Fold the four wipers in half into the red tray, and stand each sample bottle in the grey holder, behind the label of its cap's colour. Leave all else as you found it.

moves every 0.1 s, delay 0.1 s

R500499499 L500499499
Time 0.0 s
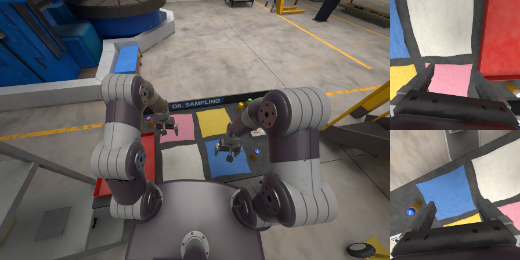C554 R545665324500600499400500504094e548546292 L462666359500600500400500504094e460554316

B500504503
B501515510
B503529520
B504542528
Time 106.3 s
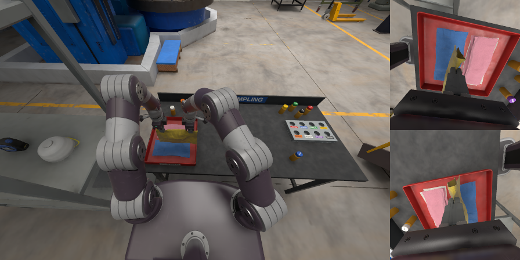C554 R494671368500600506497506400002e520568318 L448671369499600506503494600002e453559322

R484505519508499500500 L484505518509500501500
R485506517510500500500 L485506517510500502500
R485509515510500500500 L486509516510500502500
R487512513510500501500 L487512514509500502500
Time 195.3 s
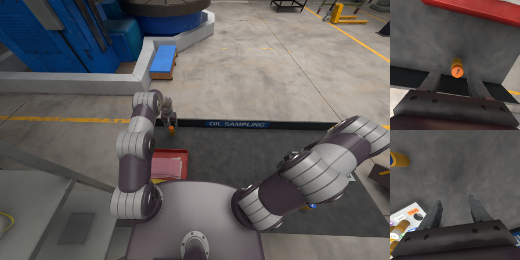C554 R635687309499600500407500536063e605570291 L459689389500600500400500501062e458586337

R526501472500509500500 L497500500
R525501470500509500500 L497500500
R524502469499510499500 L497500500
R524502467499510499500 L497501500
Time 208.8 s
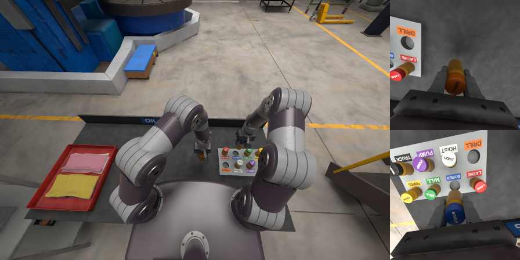C554 R575682348500600499400500501038e566564315 L513689334500600501400500500038e496568311

hold
hold
hold
hold
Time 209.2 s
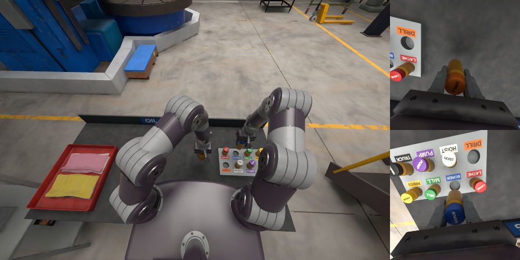C554 R575682348500600499400500501038e565564315 L513689334500600501400500501038e495568311

R498503497
R498508495
R499513495
R499517495
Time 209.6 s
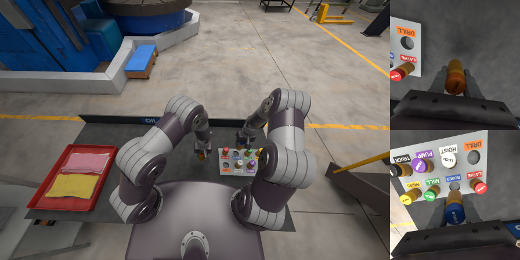C554 R575686347500600499400500501038e566567317 L513689334500600501400500501038e496568311

R499519496
R498519497
R499519499
R499519499
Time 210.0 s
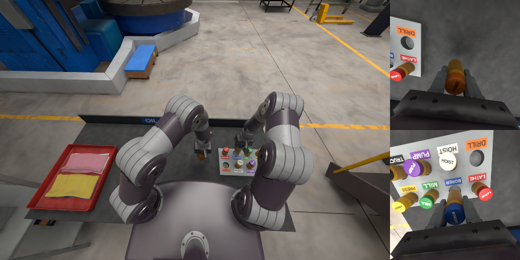C554 R574694346500600499400500501038e567573320 L513689334500600501400500501038e496568311

R499515498
R499510499
R499504499
hold
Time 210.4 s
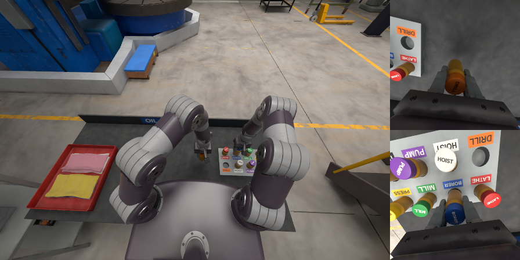C554 R574700346500600499400500501038e567578322 L513689334500600501400500501038e495568311

R499499499
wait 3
R499499500
hold
R500501500
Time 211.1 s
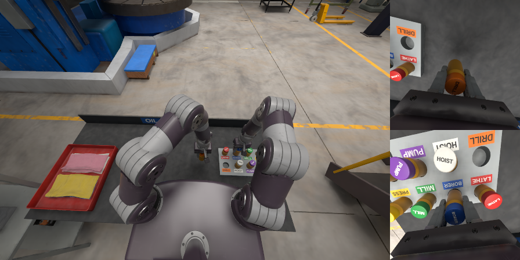C554 R574700346500600499400500501038e567578323 L513689334500600501400500501038e496568311

R500502500
R499503500
R499503499
R499503499
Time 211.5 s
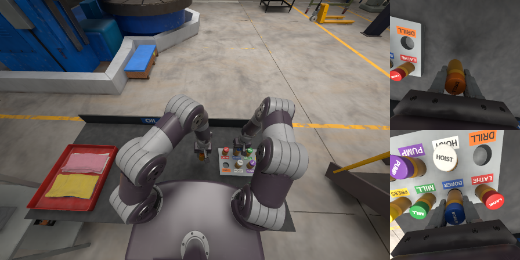C554 R574702347500600499400500501038e568580323 L513689334500600501400500501038e496568311

R499503499
R499504499
R499504499
R499503499
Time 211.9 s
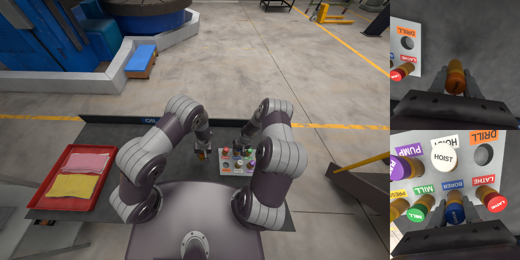C554 R574704347500600499400500501038e568581324 L513689334500600501400500501038e496568311

R499503499
R499503499
R499504499
R499504499
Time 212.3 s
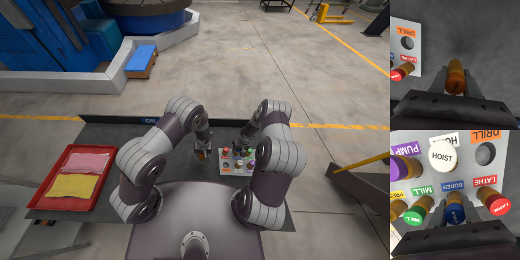C554 R574706347500600499400500501038e568583325 L513689334500600501400500501038e496568311

R499503499
R499503499
R499503499
R499499499
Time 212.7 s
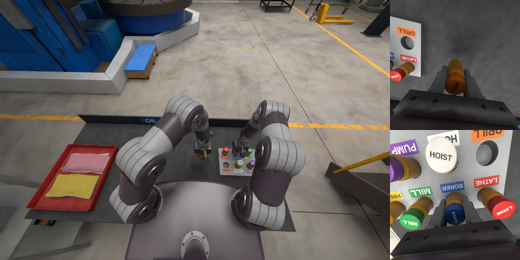C554 R574708347500600499400500501038e568585325 L513689334500600501400500501038e496568311

hold
hold
hold
hold
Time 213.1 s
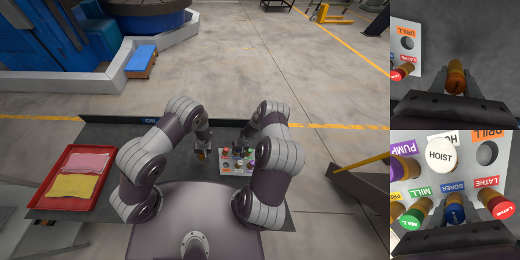C554 R574708347500600499400500501038e568585325 L513689334500600501400500501038e496568311

hold
R499499499500500500516
hold
hold
hold
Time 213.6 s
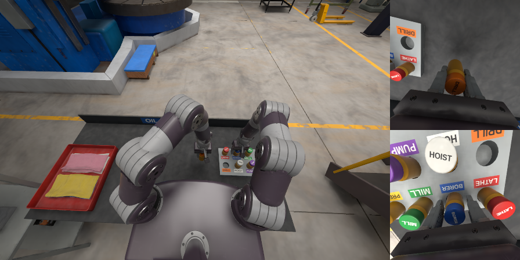C554 R574708347500600499400500501054e568585325 L513689334500600501400500501038e496568311

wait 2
R500492500
R500484500
R499477499
R499472499
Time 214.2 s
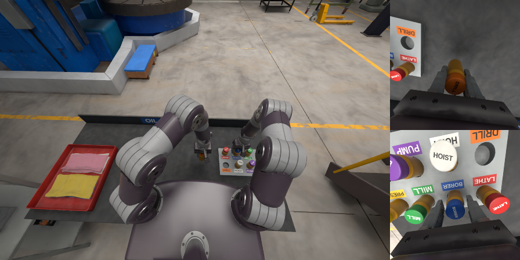C554 R574702347500600499400500501054e568580323 L513689334500600501400500501038e496568311

R501468499 L501499499
R503467499 L503499499
R508471498 L508499498
R513476496 L514499496
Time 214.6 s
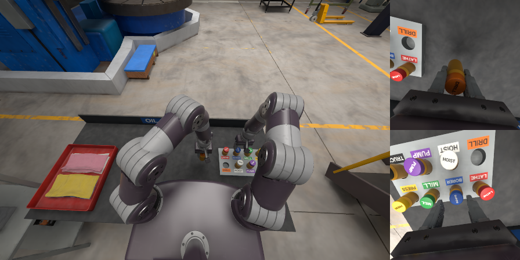C554 R577689347500600500400500501054e568569318 L516689334500600501400500500038e497568310

R521480494 L522500494
R527483492 L528501493
R530484491 L531502492
R531485491 L532502491
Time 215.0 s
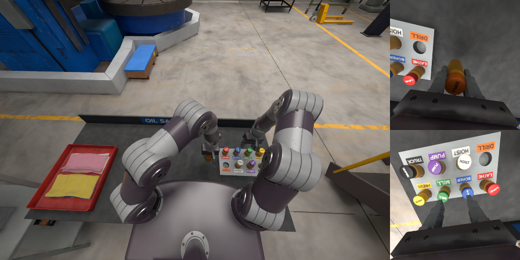C554 R587681344499600500400500501054e573564312 L527690331500600501400500500038e503571308

R530485491 L531502492
R529487491 L530503493
R528488490 L529504494
R528488490 L529504494
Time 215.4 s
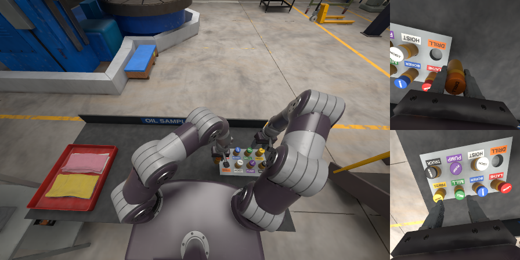C554 R602675340499600500400499501054e580561307 L542692328500600501400500501038e510576305

R528488489 L527505494
R528489489 L523507495
R526490488 L517510497
R523491488499500499500 L512512498
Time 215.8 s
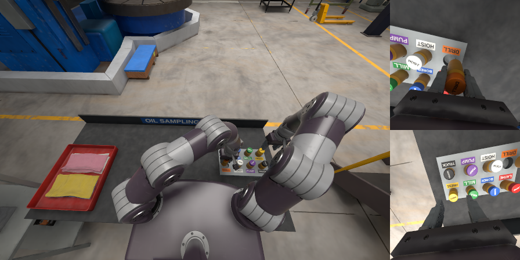C554 R614671335499600500400499501054e585559303 L552696327500600501400500501038e516582303

R518492490 L507513499
R513494492 L503511500
R507496495 L501506500
hold
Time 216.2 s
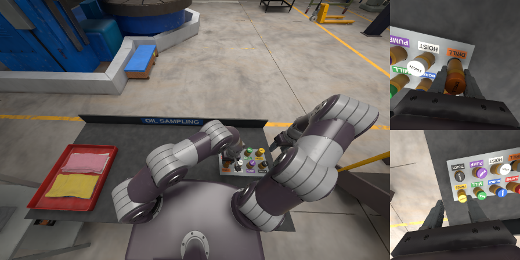C554 R619669333500600499400500501054e588559300 L553700327500600501400500501038e518587303

R499499498 L499499499
hold
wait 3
L500498499
hold
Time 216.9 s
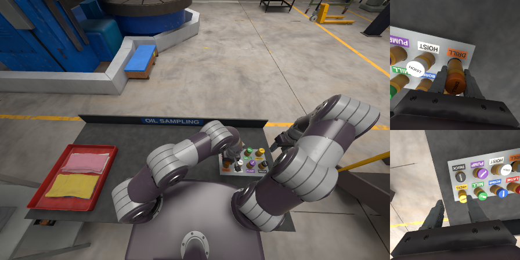C554 R619669333500600499400500501054e588559300 L554700327500600501400500500038e518587303

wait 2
L499500499
L499501499
L499501500
L499502500
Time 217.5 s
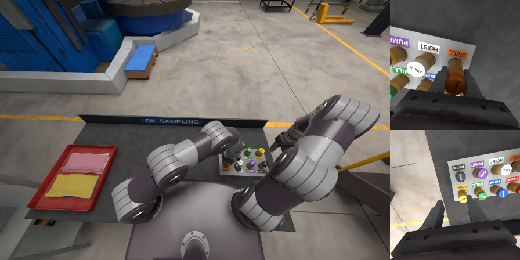C554 R619669333500600499400500501054e588559300 L554700327500600501400500501038e518588303

L499503499
L499504499
L499504499
L499503499
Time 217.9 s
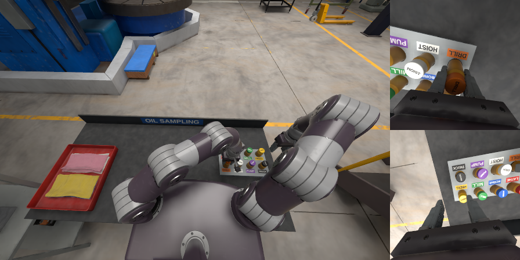C554 R619669333500600499400500501054e588559300 L554702327500600501400500501038e519590304

L499503499
L499504499
L499504499
L499504499
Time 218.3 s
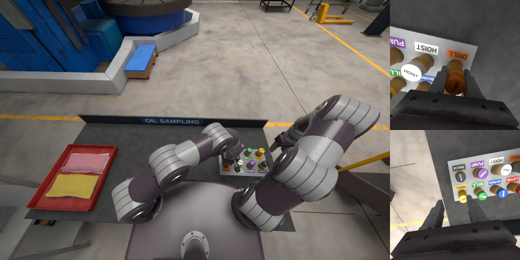C554 R619669333500600499400500501054e588559300 L554705327500600501400500500038e519591304

L499504499
L499504499
L499504499
L499504499
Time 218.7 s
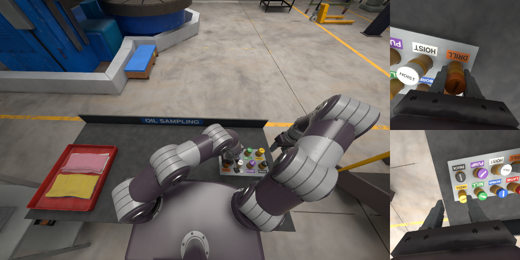C554 R619669333500600499400500501054e588559300 L554707327500600501400500500038e519593304

L499503499
L499503499
L499499499
hold
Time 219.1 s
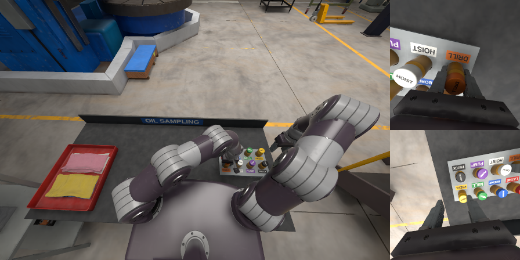C554 R619670333500600499400500501054e588559301 L554708327500600501400500501038e520594304

hold
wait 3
L499499499500500500518
hold
hold
